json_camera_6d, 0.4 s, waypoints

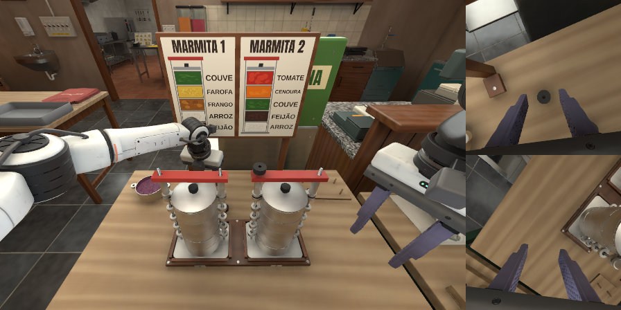R 251 151 311, 0 79 61, -50 -53 69, 55. L -89 98 682, 6 63 77, 97 15 -20, 55. Base. Head 0 37. Camera 547, 0 -80 -61
{"right": {"position": [0.251, 0.151, 0.311], "rotation": [-0.866, 0.301, -0.399, -0.500, -0.529, 0.686], "gripper": 0.055}, "left": {"position": [-0.089, 0.098, 0.682], "rotation": [0.246, -0.762, 0.599, 0.967, 0.153, -0.202], "gripper": 0.055}, "base": [0.000, 0.000, 0.000], "head": [-0.002, 0.651]}

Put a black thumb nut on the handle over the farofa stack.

{"right": {"position": [0.251, 0.151, 0.311], "rotation": [-0.866, 0.301, -0.399, -0.500, -0.528, 0.686], "gripper": 0.055}, "left": {"position": [-0.089, 0.119, 0.699], "rotation": [0.247, -0.763, 0.597, 0.967, 0.153, -0.205], "gripper": 0.056}, "base": [0.000, 0.000, 0.000], "head": [-0.002, 0.650]}
